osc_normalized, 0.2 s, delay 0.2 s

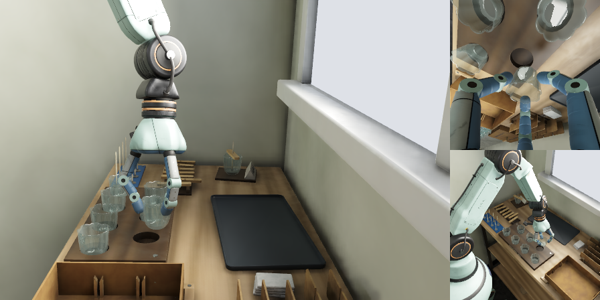R 412 -88 83, 1 -25 -97, 100 4 -1, 42, tips 0 -29 146, 25 14 146, -25 15 146. Base. Camera 475 -847 390, 6 96 -26, 100 -5 4

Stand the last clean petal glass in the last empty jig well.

[-0.010, 0.000, -0.003, -0.001, -0.014, -0.010, 0.62, 0.000, 0.000, 0.000, 0.000, 0.000, 0.000, 0.000, 0.000, 0.000, 0.000, 0.000, 0.000]
